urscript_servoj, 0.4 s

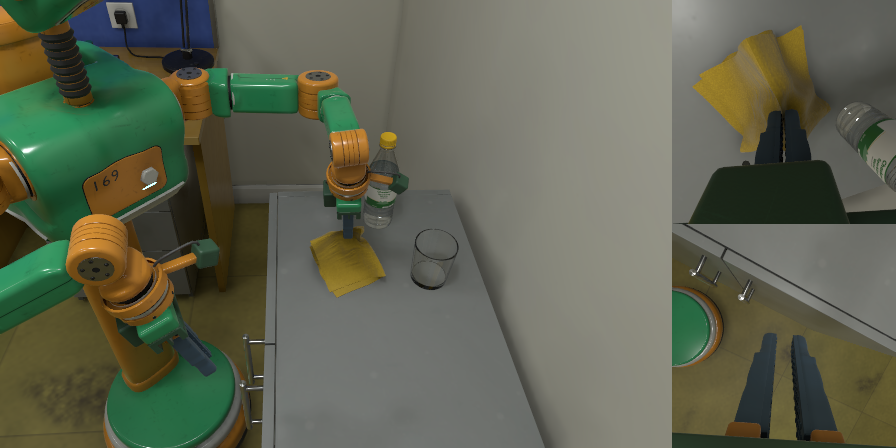R joints 87 35 -62 92 -93 98 -12, 429 -98 159, 20 24 -95, 92 -39 9, 13. L joints 91 49 -83 90 85 -110 -99, 374 267 95, -11 22 -97, -65 72 24, 2. Torso joints 730. Camera 761 -264 738, -45 57 -69, 76 65 5
servoj([1.5224, 0.6125, -1.0881, 1.6084, -1.6303, 1.7105, -0.2117]) # right
rq_move(215) # right
servoj([1.5820, 0.8493, -1.4519, 1.5724, 1.4776, -1.9281, -1.7200]) # left
rq_move(248) # left
set_torso([0.730])

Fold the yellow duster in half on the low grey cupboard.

servoj([1.5287, 0.6106, -1.0857, 1.6052, -1.6261, 1.7159, -0.2114]) # right
servoj([1.8352, 0.8257, -1.7755, 1.6081, 1.5379, -1.9051, -1.9701]) # left
rq_move(255) # left
set_torso([0.727])
